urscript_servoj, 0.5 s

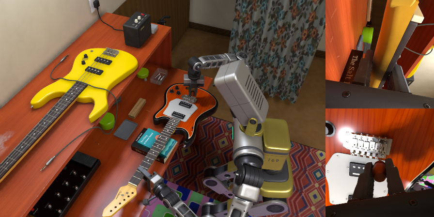R joints 30 89 -14 123 -80 102 -60, 317 -369 117, 1 5 -100, -100 -8 -2, 19. L joints 18 51 -34 114 -136 6 95, 518 145 85, 78 -63 -1, -3 -5 100, 22. Torso joints 220. Base. Camera 263 916 1368, 12 -67 -73, -99 -15 -3
servoj([0.5289, 1.5479, -0.2503, 2.1398, -1.3991, 1.7747, -1.0518]) # right
rq_move(211) # right
servoj([0.3074, 0.8930, -0.5880, 1.9921, -2.3698, 0.1122, 1.6502]) # left
rq_move(204) # left
set_torso([0.220])
set_base([0.000, 0.000, 0.0000])

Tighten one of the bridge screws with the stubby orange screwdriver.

servoj([0.5300, 1.4965, -0.2389, 2.1250, -1.4362, 1.8112, -2.2271]) # right
rq_move(254) # right
servoj([0.3033, 0.8933, -0.5996, 1.9787, -2.3689, 0.0921, 1.6474]) # left
rq_move(255) # left
set_torso([0.222])
set_base([0.000, 0.000, 0.0003])
